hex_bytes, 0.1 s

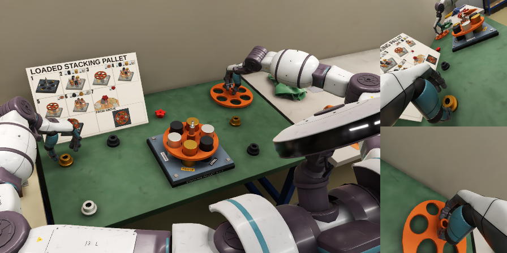R 271 873 1389, 0 100 0, -38 0 93, 23, tips 22 36 153, 34 77 154, 9 81 155. L -385 861 883, 1 100 1, -62 1 -78, 55, tips 21 -20 153, 34 -95 154, 9 -95 154. Base. Camera 921, 5 63 78, 100 -8 0

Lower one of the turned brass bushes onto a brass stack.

89E7767657FE80181DF0D80182A7F17F57DD7EA8007F47F6800800800800800800897800800800800800800800800800800800800
